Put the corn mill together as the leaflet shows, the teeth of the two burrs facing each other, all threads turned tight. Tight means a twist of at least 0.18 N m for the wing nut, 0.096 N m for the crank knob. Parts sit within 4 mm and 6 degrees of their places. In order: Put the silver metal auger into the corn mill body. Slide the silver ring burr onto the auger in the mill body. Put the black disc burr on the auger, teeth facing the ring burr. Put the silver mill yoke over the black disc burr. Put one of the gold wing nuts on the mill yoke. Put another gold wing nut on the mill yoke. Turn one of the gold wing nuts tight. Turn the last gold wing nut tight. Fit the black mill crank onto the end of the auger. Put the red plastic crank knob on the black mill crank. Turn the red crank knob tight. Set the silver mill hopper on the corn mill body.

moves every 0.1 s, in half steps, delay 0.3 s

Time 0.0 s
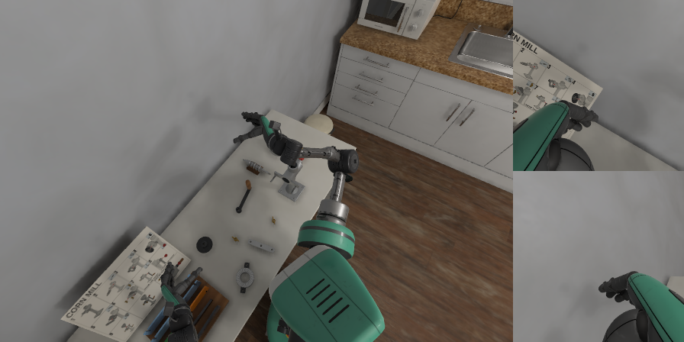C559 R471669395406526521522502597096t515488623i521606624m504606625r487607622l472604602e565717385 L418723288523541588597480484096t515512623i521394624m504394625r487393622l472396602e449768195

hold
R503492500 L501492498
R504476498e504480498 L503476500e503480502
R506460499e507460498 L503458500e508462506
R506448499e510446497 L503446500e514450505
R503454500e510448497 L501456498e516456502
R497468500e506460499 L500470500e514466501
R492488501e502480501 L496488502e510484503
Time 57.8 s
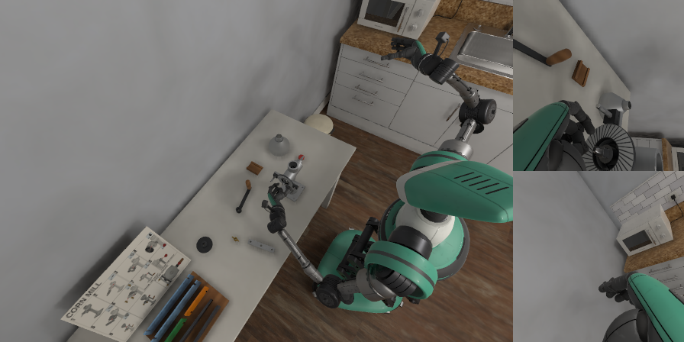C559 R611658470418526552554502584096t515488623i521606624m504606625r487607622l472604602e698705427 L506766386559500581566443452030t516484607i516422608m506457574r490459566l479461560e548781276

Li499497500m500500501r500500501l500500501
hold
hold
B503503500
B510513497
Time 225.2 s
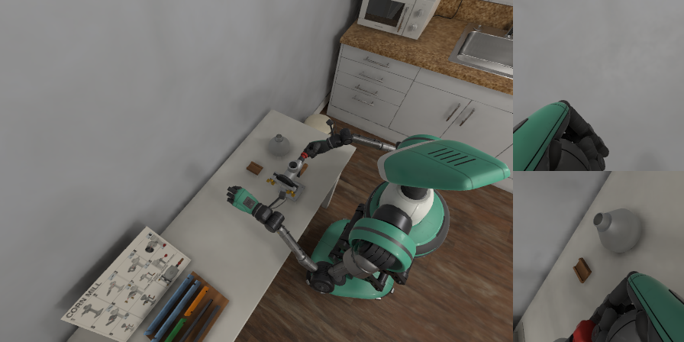C559 R534770429421517442464564568000t521544580i517549625m506543574r490540566l478538560e659778432 L455733366439553559552583479000t521456580i517452624m506456575r490460566l478461559e543783289

R519486484i500497499
R516478489i500499500
R509472494
R502472497i500499500
R495472504
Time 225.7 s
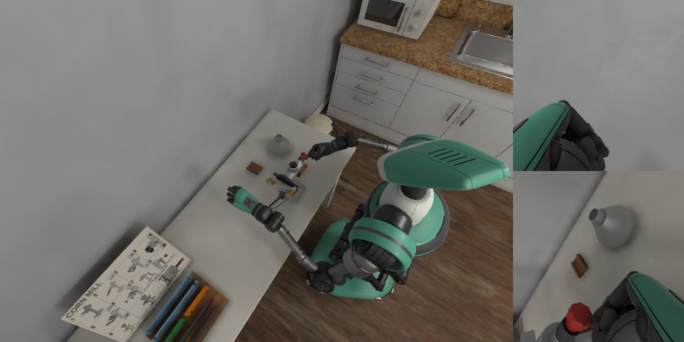C559 R539769425421517442464564568000t521544580i517548624m506543574r490540566l478538560e665778430 L455733366439553559552583479000t521456580i517452624m506456575r490460566l478461559e543783289

R487472508
R482478511i500501500
R482484511
R480488513i500501500
R480492513
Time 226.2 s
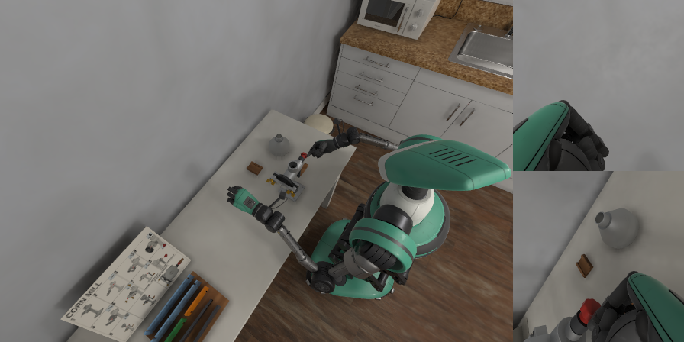C559 R539762425421517442464564568000t521544580i518544623m506543574r490540566l478538560e663777432 L455733366439553559552583479000t521456580i517452624m506456575r490460566l478461559e543783289

R479498515i499503501
R479506515
R480512513i499503501e488498506
R486518509
R491524508i499503501
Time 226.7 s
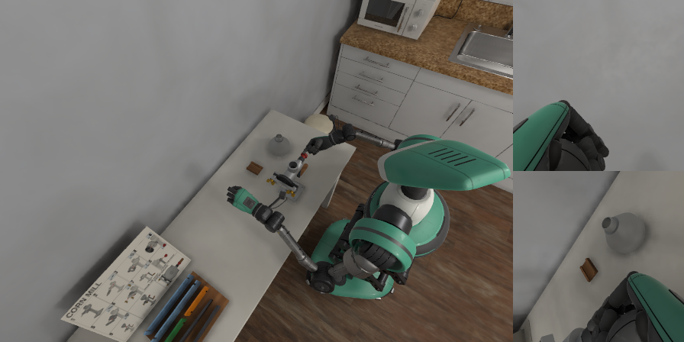C559 R534760429421517441464564568000t521543581i518544623m506543574r490540566l478538560e657777435 L455733366439553559552583479000t521456580i517452624m506456575r490460566l478461559e543783289

R498526503i499503501
R501526498i499504501
R508524493i499504501
R513520490
R517516487i499505501
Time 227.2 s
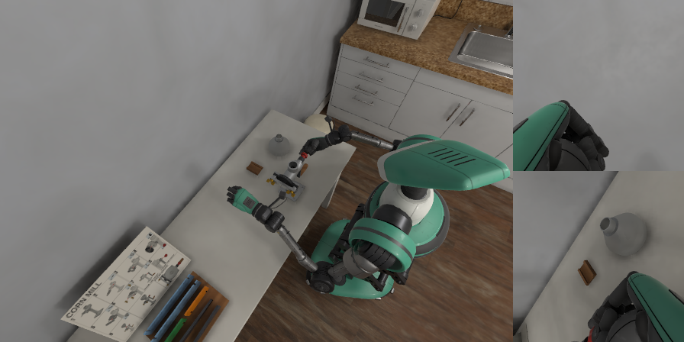C559 R531765431421517442464564568000t521544580i517547624m506543574r490540566l478538560e656777435 L455733366439553559552583479000t521456580i517452624m506456575r490460566l478461559e543783289

R521512485
R522506484
R522498484
R521492485
R520484487
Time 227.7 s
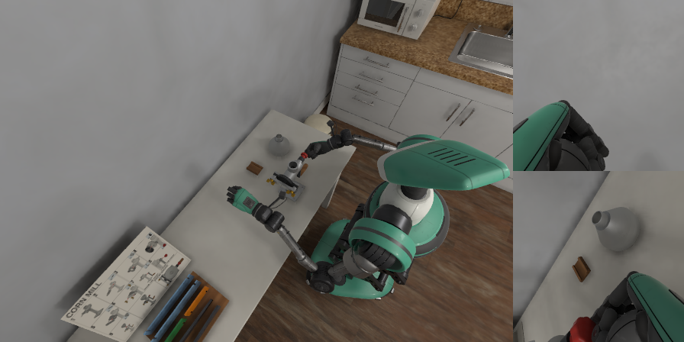C559 R535770428421517442464564568000t521544580i517549625m506543574r490540566l478538560e660778432 L455733366439553559552583479000t521456580i517452624m506456575r490460566l478461559e543783289

R516478489
R509474494i500501500
R502472497
R496472502i500501500
R487470508
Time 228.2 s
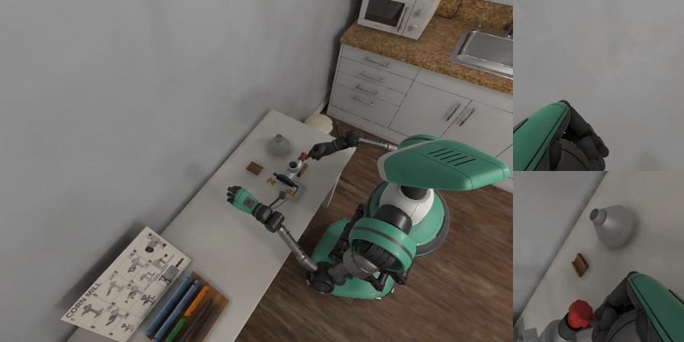C559 R539767425421517442464564568000t521544580i517550625m506543574r490540566l478538560e665778431 L455733366439553559552583479000t521456580i517452624m506456575r490460566l478461559e543783289

R482478511i499503501
R480484513
R482486511i499504501
R484486511
R486484509i499505501
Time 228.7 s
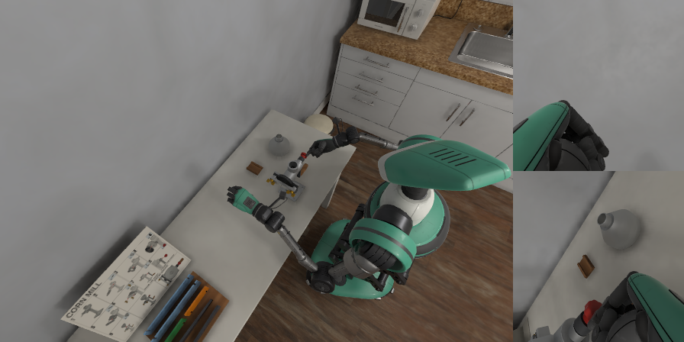C559 R538761426421517442464564568000t521544580i518544623m506543574r490540566l478538560e662777433 L455733366439553559552583479000t521456580i517452624m506456575r490460566l478461559e543783289

R490484507i499503501
R497488510i500502501
R506492515
R516496522
R519500524
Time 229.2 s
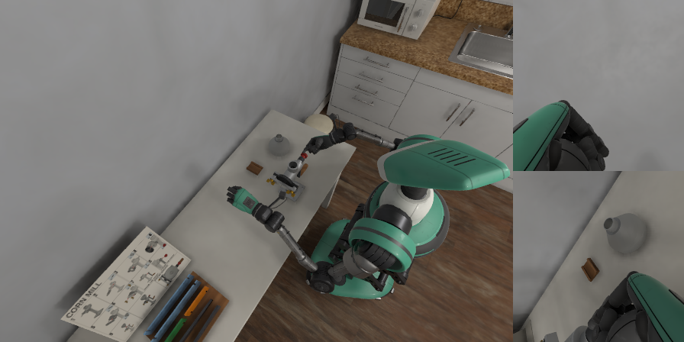C559 R535758428421517441464564568000t521544580i517546624m506543574r490540566l478538560e656776436 L455733366439553559552583479000t521456580i517452624m506456575r490460566l478461559e543783289

R516500522
hold
hold
hold
hold
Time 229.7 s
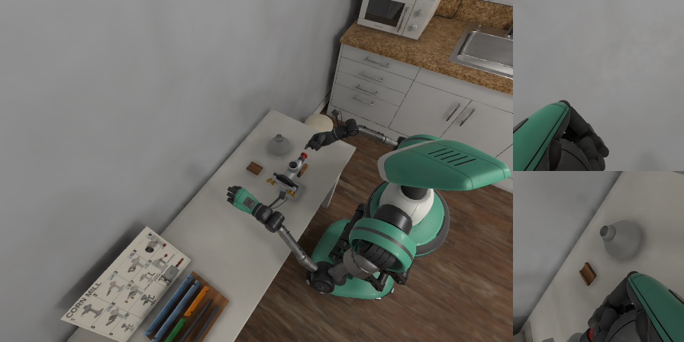C559 R538757433421517442464564568000t521544580i518548625m506543574r490540566l478538560e660775437 L455733366439553559552583479000t521456580i517452624m506456575r490460566l478461559e543783289

hold
Rt500500508i499509503m500500505
Rt498492529i500527505m499505523
Rt496468542i501546502m499528544l501501499
Rt495449534i504545499m500552544
Rt496454516i506533495m501552527
Rt498471501i505519495m501534508
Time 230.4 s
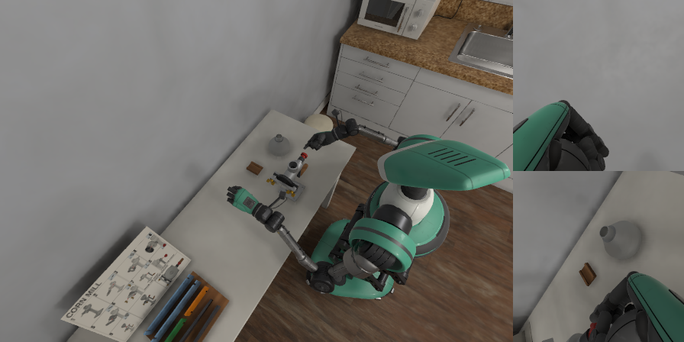C559 R538757433421517442464564568000t520542598i517563628m505544588r490540566l478538560e660775437 L455733366439553559552583479000t521456580i517452624m506456575r490460566l478461559e543783289

Rt499488498m501519500
hold
hold
Rt500499500
hold
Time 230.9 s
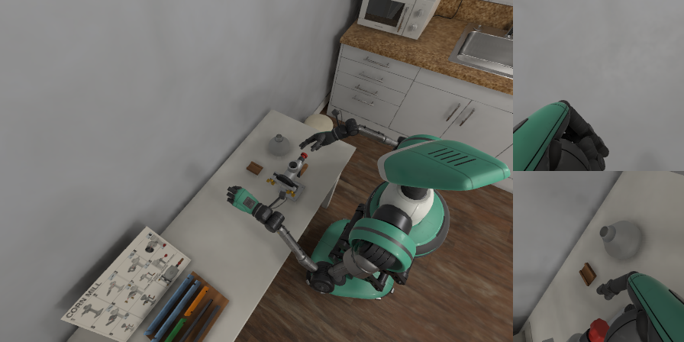C559 R538757433421517442464564568096t515489623i523601626m506603625r490540566l478539559e660775437 L455733366439553559552583479000t521456580i517452624m506456575r490460566l478461559e543783289

hold
R500510503501488508500t500511502i501497500m500493501e516496499
R500520503501476518500i501492500m500488501e526498495
R502528507501472523500t500511501i501492499m500487500
R502526507499472524500t500510500m500489500
R500526507499470524500t500509500i500494499m500489500
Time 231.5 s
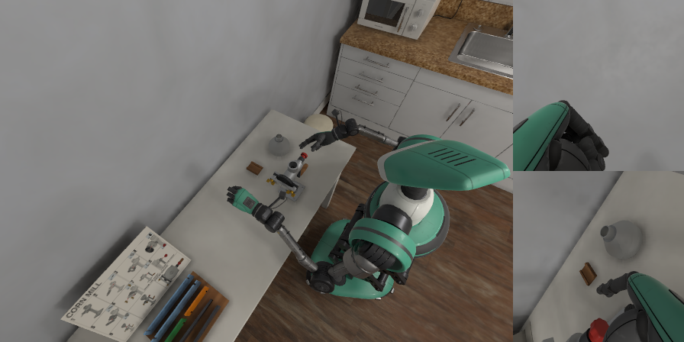C559 R538757433421517441463564568096t515488623i523601626m506606625r490540566l478539559e661774437 L455733366439553559552583479000t521456580i517452624m506456575r490460566l478461559e543783289

R499524504502472524500t500509500i500489500m500488500
R500514503510482527500t500510499i500487500m500488499
R500506500516492529500t500509500i500490500m500495500
R500502500520498530500t500502500m500496500
R501500498522500531500t500503500
